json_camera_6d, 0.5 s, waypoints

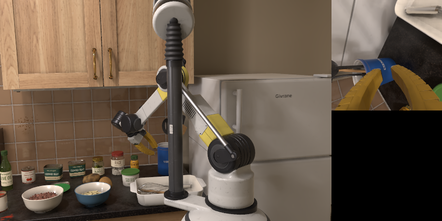R -61 209 1732, 60 62 50, -33 77 -55, 21. Camera 625, -2 -99 -15
{"arm": {"position": [-0.061, 0.209, 1.732], "rotation": [0.726, -0.164, -0.668, -0.333, 0.766, -0.550], "gripper": 0.021}}

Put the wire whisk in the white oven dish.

{"arm": {"position": [-0.064, 0.174, 1.788], "rotation": [0.465, 0.247, -0.850, -0.607, 0.788, -0.104], "gripper": 0.020}}
